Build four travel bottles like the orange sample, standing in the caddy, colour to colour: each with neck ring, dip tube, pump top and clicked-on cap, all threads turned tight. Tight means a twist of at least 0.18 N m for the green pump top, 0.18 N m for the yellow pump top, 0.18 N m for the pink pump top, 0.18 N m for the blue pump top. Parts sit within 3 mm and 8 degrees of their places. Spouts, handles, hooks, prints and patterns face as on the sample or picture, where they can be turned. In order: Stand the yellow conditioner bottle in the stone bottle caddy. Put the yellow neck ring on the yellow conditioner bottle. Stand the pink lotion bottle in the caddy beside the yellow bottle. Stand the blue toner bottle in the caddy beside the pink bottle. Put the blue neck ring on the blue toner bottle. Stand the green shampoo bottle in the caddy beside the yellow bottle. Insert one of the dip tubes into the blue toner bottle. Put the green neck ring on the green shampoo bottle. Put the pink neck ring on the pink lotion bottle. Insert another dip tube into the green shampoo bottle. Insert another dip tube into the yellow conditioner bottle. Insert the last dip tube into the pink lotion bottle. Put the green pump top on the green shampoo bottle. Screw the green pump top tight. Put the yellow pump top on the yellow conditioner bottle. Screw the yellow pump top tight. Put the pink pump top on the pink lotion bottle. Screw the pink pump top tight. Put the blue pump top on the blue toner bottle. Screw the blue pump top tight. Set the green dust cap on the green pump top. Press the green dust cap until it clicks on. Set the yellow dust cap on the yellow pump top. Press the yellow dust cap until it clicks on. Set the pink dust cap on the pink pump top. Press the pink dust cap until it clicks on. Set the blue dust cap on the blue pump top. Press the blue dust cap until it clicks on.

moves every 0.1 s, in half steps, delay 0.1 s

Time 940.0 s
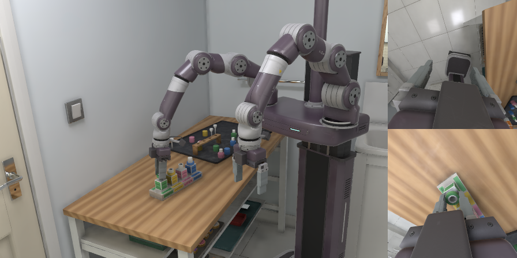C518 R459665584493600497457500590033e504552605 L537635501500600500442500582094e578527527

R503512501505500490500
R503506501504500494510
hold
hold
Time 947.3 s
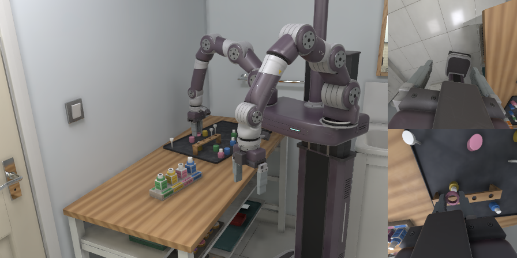C518 R498663698500600501560499580033e521543681 L537635501500600500442500582094e578528527

R482470382497466499500
R480472380497464499500
R482476380498464501500e475472424 Le500502500
R482480380498464501500
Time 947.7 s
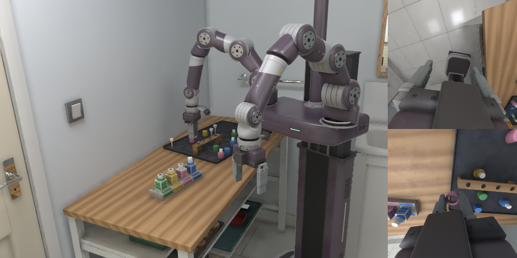C518 R493656671500600501535499594033e516533660 L537635501500600500442500582094e578528527

R480482380499464504500
R479484378499464509500
R479486378500464513500
R479488378498464513500
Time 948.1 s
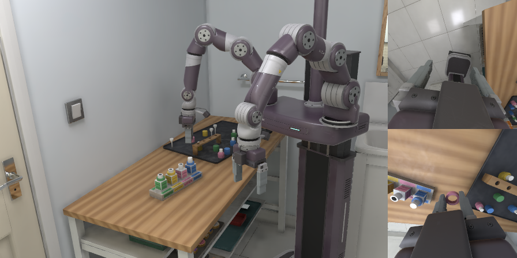C518 R488653646494600502509499600033e514529643 L537635501500600500442500582094e578528527

R478492377497464511500
R477496377497466511500
R477500385497468511500
R484504400496472508500
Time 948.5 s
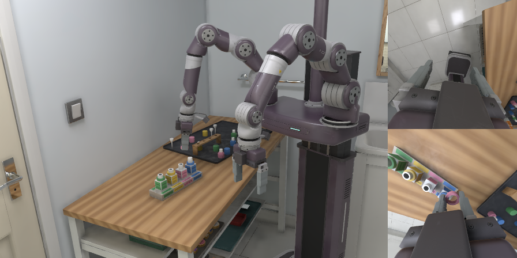C518 R483652624487599499487499599033e514529630 L537635501500600500442500582094e578528527

R488510420497478505500
R493514439499482503500
R496514461
R500512481500494500500
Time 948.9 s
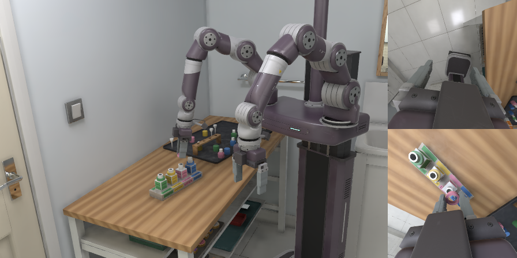C518 R481655610485599496472500596033e513532620 L537635501500600500442500582094e578528527

R500506494
hold
hold
hold
hold
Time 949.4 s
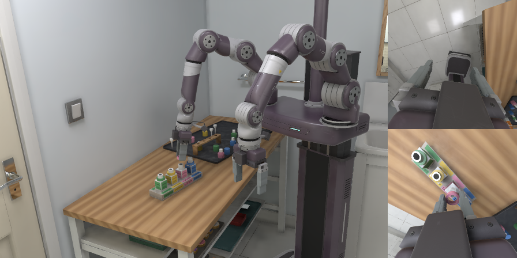C518 R480656608485599496471500596033e512533618 L537635501500600500442500582094e578528527

hold
R504510501 Le503508503
R504520501
R504522501
R502518499
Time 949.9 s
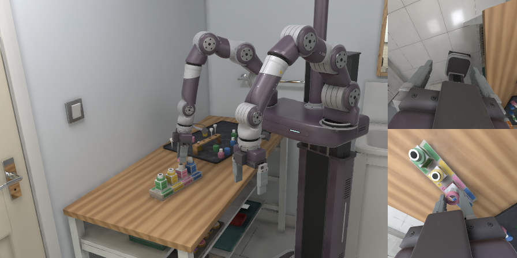C518 R480659608485599496471500596033e512536618 L537635501500600500442500582094e579529528

R502514499
R503508501
R500502500
R495500497
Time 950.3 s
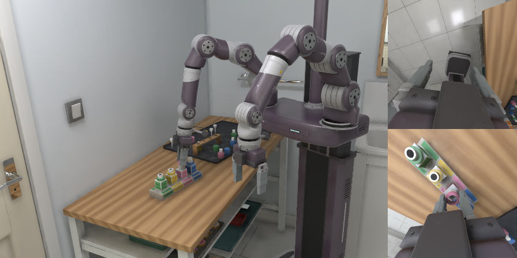C518 R481662608485599496471500596033e511538617 L537635501500600500442500582094e579528528

hold
R498500501
R503502501
R503504501
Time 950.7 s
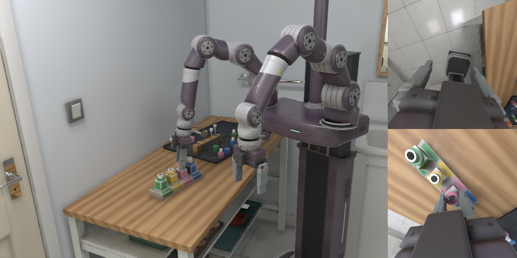C518 R480663608485599496471500596033e510539617 L537635501500600500442500582094e579528528

R503504501
hold
hold
hold
R503504501502500493500
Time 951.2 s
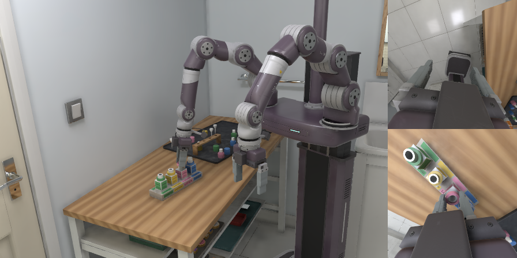C518 R480663608485599496471500596033e510540617 L537635501500600500442500582094e579528528

R504510499504500486500
R502514499505500484500
R502514499505500484500
R503512501504500488500
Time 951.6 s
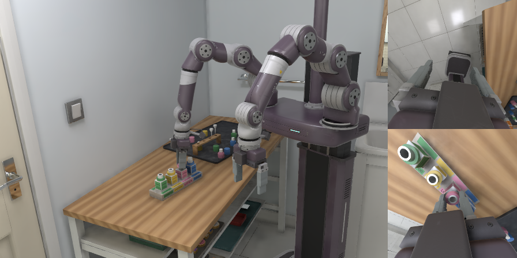C518 R480665608493600498471500596033e508542616 L537635501500600500442500582094e579528528

R503506501502500493510
R503502501501500496509
hold
hold
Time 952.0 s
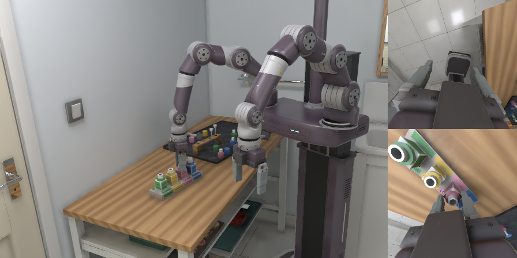C518 R480667608500600500471500596042e506545616 L537635501500600500442500582094e579528528

hold
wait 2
R502482499
R503464501
R505446509500502500500
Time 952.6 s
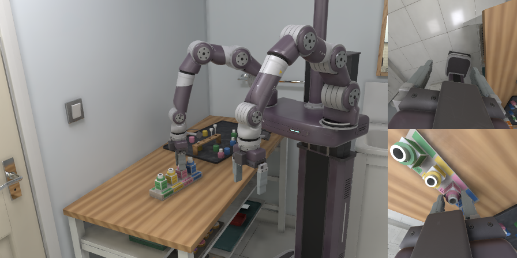C518 R480665608500600500471500596042e506544616 L537635501500600500442500582094e579528527

R510436524500508500500
R521446565500518500500
R532466603500528500497
R537482625500534500500
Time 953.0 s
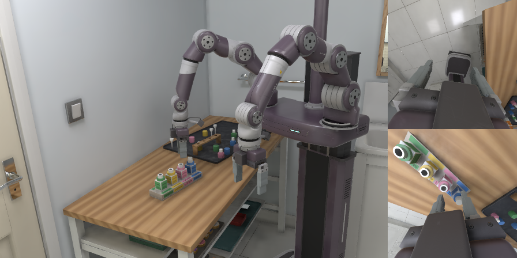C518 R483654617500600500479500598042e511534621 L537635501500600500442500582094e579528528

R539488630502536499500
R538494629502538499500
R540496628502538499500
R540498628502536499500
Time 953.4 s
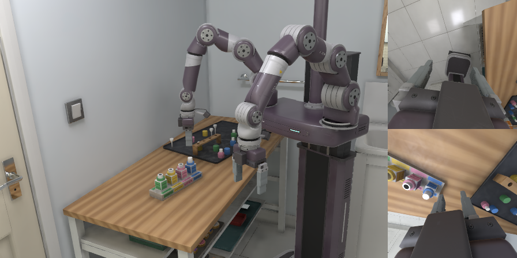C518 R490652644500600499506501600039e515529639 L537635501500600500442500582094e579528527

R540498630502536499500
R540500630502536499500e519500591 Le500502500
R540502630502536499500
R540504630504536499500
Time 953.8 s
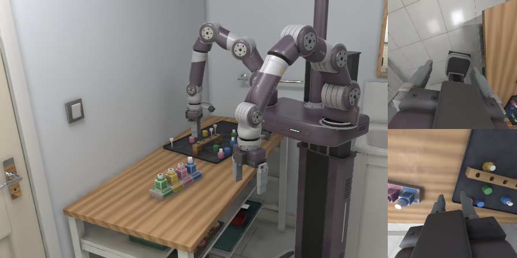C518 R498652670500600499532501595039e519528659 L537635501500600500442500582094e579529527

R540504630504538499500
R540504630502538499500
R542506627502536499500
R542508629504536501500
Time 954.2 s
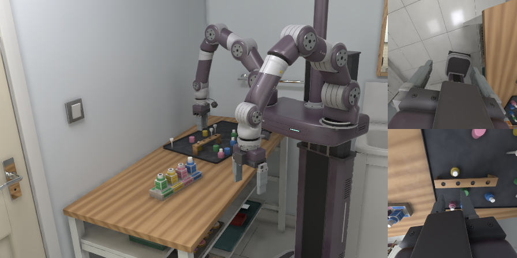C518 R506653697500600499556501583039e527531676 L537635501500600500442500582094e579529527

R540508630504536501500
R540508628502536499500
R540510628502536499500
R540514628502536499500
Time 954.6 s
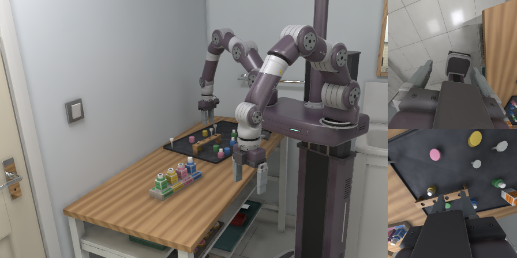C518 R515656727500600499577501563039e537540694 L537635501500600500442500582094e579529527

R541516625502536499500
R537518614502532499500
R532520599502528499500
R526520578504522499500
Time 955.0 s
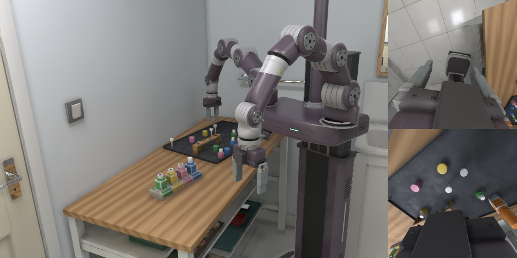C518 R522659749500600499589501546039e542550703 L537635501500600500442500582094e579529527

R519520557504518501500
R512518536503512501500
R508516518
hold
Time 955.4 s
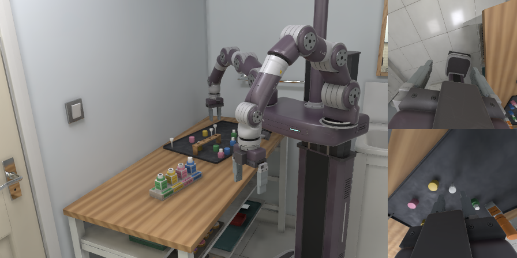C518 R525664759500600499594501535039e545562708 L537635501500600500442500582094e579529527

R501502502
hold
hold
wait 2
R501498497
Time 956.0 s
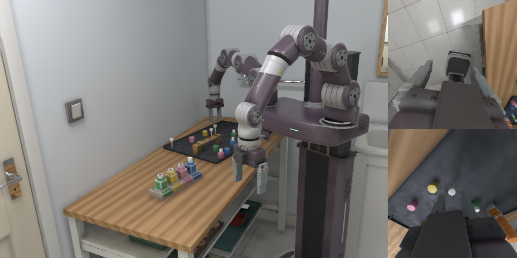C518 R525664760500600500594500535039e545563709 L537635501500600500442500582094e579529527

hold
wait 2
R501512497
R499526498
R499532498
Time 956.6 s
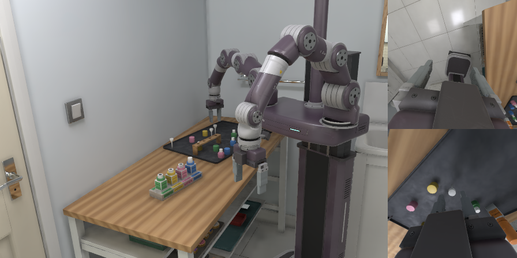C518 R525667760500600500594500535039e545566709 L537635501500600500442500582094e579529527

R499530498
R501522497
R501510497
hold
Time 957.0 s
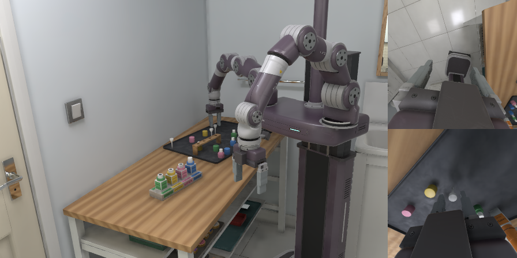C518 R525672759500600500594500535039e544570710 L537635501500600500442500582094e579529527

hold
R502498499500500500477
hold
hold
hold
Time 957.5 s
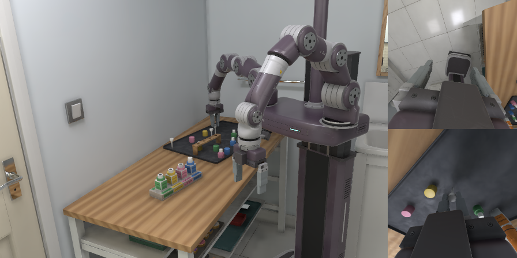C518 R525673759500600500594500535020e544570710 L537635501500600500442500582094e579529527

hold
R502498499500500500495
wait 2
R501484497
R501466497
R501442497
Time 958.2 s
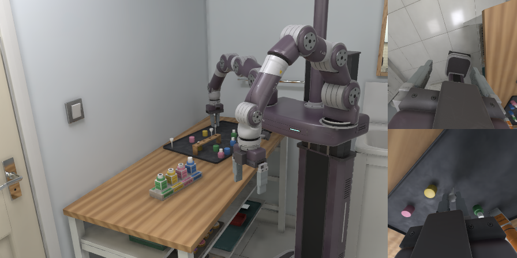C518 R525671760500600500594500535019e544567709 L537635501500600500442500582094e579529527

R499428492500498500500
R486424458500490500500
R474430422500480500500
R466446395499474498500
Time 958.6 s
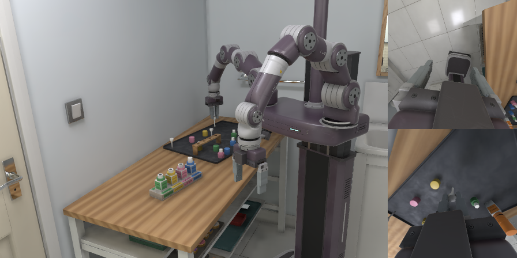C518 R524658756499600501592500538019e544556706 L538635501500600500442500582094e579529527

R460460385497470499500
R459472381497468499500
R459478381497468499500
R459480381498468501500
